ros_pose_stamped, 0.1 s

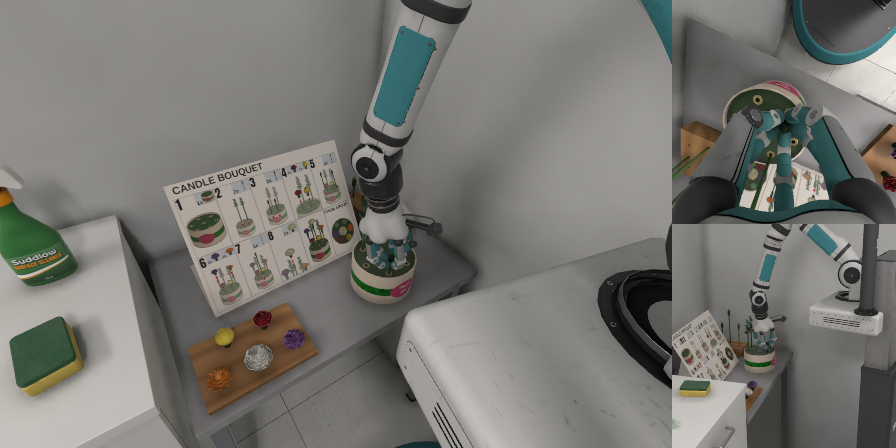R 458 40 131, -4 -23 -97, 31 92 -23, 12, tips 0 -12 146, 14 -4 147, 9 13 146, -8 11 147, -11 -3 147. Camera 20 334 628, 73 -27 -62, -33 -94 2
pose: {position: {x: 0.4575, y: 0.0401, z: 0.1308}, orientation: {x: -0.156, y: -0.981, z: 0.115, w: 0.002}}
gripper: {position: 0.0119}
thumb: {thumb_x: 0.0000, thumb_y: -0.0125, thumb_z: 0.1464}
index: {index_x: 0.0142, index_y: -0.0042, index_z: 0.1465}
middle: {middle_x: 0.0090, middle_y: 0.0130, middle_z: 0.1464}
ring: {ring_x: -0.0079, ring_y: 0.0111, ring_z: 0.1469}
little: {little_x: -0.0112, little_y: -0.0033, little_z: 0.1470}

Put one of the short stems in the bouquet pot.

pose: {position: {x: 0.4578, y: 0.0405, z: 0.1311}, orientation: {x: -0.156, y: -0.981, z: 0.115, w: 0.002}}
gripper: {position: 0.0194}
thumb: {thumb_x: 0.0000, thumb_y: -0.0185, thumb_z: 0.1454}
index: {index_x: 0.0192, index_y: -0.0062, index_z: 0.1455}
middle: {middle_x: 0.0120, middle_y: 0.0170, middle_z: 0.1454}
ring: {ring_x: -0.0109, ring_y: 0.0151, ring_z: 0.1459}
little: {little_x: -0.0162, little_y: -0.0053, little_z: 0.1460}
